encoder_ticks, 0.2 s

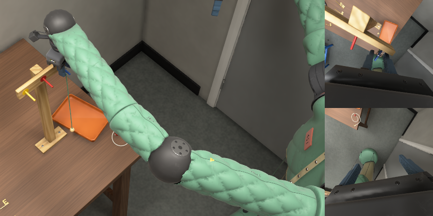R joints 130 75 -89 124 -58 115 -124, 492 -414 616, 0 0 -100, 0 -100 0, 110. L joints 107 -3 -101 50 -69 92 -150, 938 -195 459, 0 0 -100, -36 -93 0, 28. Torso joints 737. Camera 686 744 1807, -4 -52 -85, -99 -7 9
3524,2902,1031,3454,1386,3361,636,110,3270,2015,901,2611,1258,3098,344,28,737

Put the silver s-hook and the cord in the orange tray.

3524,2903,1031,3455,1387,3361,636,110,3264,2019,900,2620,1254,3091,344,28,737
